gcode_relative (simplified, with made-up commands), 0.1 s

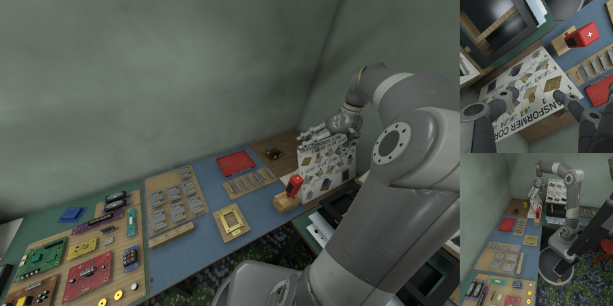R 588 -144 301, 0 0 -100, 0 100 0, 63, tips 0 -44 176, 30 125 157, 0 41 178, -30 125 157. Base. Camera 22 173 735, 72 14 -68, 20 -98 0

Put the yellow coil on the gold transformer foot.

G91 G1 X12.5 Y7.3 Z11.2 A0.0 B-0.3 C-0.8 S62.7
